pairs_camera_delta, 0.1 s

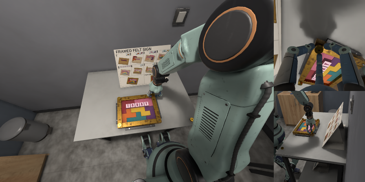R 125 26 696, -1 53 85, 2 85 -53, 30, tips 0 -23 146, 20 11 146, -20 12 146. Base. Camera 656, 0 -53 -85

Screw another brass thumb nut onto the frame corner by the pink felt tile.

rotation rx=+0.0 ry=-0.5 rz=-0.8 grip=+1 thumb thumb_x=+0 thumb_y=+0 thumb_z=+0 index index_x=+0 index_y=+0 index_z=+0 middle middle_x=+1 middle_y=-1 middle_z=+0 | base forward=+0 left=+0 turn_left=+0.0
